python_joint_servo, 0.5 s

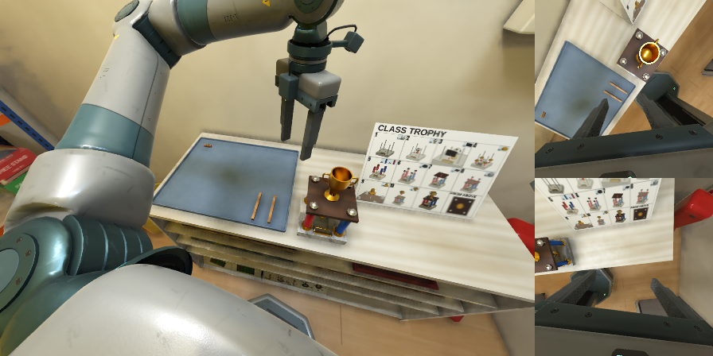R joints 120 59 -95 105 -69 105 -132, 527 -372 355, 0 0 -100, 0 -100 0, 128. L joints 108 36 -79 120 -66 101 -125, 460 137 331, 0 0 -100, -55 -84 0, 73. Torso joints 679. Head 28 49. Camera 124 35 601, 58 31 -75, 47 -88 0
right.servo_j([2.095, 1.033, -1.665, 1.839, -1.213, 1.839, -2.300])
right.gripper.move(0.128)
left.servo_j([1.891, 0.629, -1.376, 2.103, -1.151, 1.756, -2.183])
left.gripper.move(0.073)
torso.move(0.679)
head.move(0.485, 0.850)

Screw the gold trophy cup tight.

finish()
